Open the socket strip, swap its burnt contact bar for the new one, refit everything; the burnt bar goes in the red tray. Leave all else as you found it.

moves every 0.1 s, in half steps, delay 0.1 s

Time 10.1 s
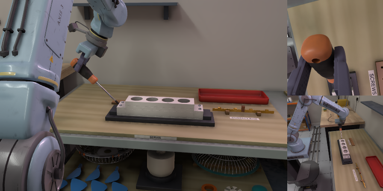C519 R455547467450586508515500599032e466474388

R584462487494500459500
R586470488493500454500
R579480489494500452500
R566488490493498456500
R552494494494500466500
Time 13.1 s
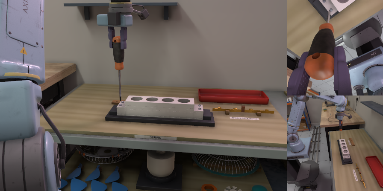C519 R488533452499600500580501440031e450469381

R500502500500508500500
hold
hold
R498506496
R498512492503500499500
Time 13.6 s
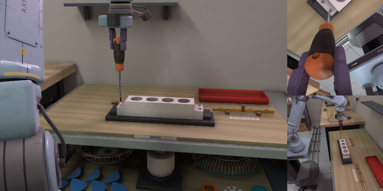C519 R487534452499600500578501437031e450469381

R499512495
R499512497
hold
R500506500
hold
hold
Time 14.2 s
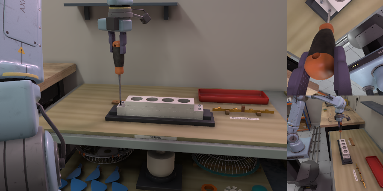C519 R487535451500600501578501437031e449469380

R503506507500454500500
R507506511499410502500
R508506514499394502500
R505506515499390502500
R502504515500390500500
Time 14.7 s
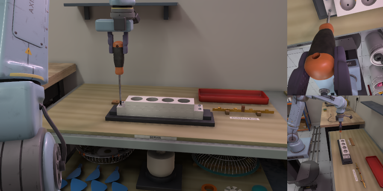C519 R489536454499600501600501506031e456469381

R500504516500392500500
R496504514500390500500
R495504513500392500500
R491504511500392500500
R489504510500390500500
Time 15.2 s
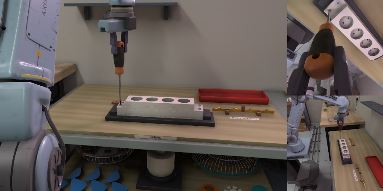C519 R487535457499600500547501588031e462469382

R486504508500388500500
R485504505500386500500
R486504501500386500500
R486504496502386501500
R487504495502384501500
